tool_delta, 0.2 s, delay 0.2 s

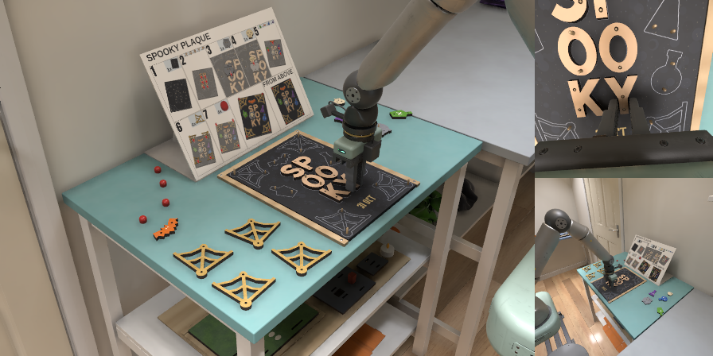R 179 715 1029, 0 100 0, 68 0 74, 16. Base. Camera 1537, -1 56 83, 100 1 0

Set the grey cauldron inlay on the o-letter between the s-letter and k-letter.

R500500497500500500506
